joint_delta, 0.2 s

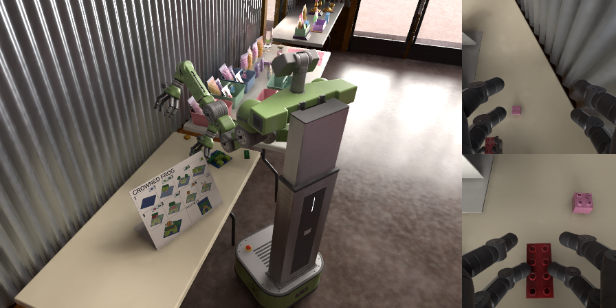R joints -37 21 46 33 67 -99 52, 468 284 68, -16 63 -76, 97 26 1, 44, tips 18 -30 147, 18 30 147, -18 17 145, -18 -18 145. L joints 4 49 61 11 64 159 -87, 605 400 357, -12 64 -76, 98 17 0, 75, tips 18 46 146, 18 -45 147, -18 -46 146, -18 45 146. Torso joints 596. Base. Camera -924 959 1279, 67 -43 -60, -54 -84 1

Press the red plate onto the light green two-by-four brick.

R542421578531546423518500t500500500i500500500m500485494r500515494 L501500499502501499500501t500500500i500500500m500500500r500500500 B500500500
